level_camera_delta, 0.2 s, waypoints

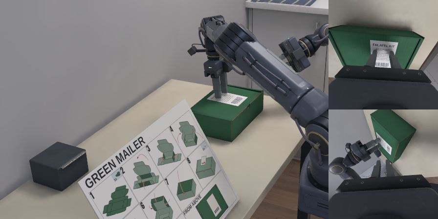R 310 677 1652, -87 40 -29, 48 83 -30, 14. L 145 740 1637, 9 99 -6, 53 0 85, 36. Base. Camera 832, -3 44 90, 100 6 0

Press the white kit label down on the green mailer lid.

R515488510500500501500 L520500487 B500500500
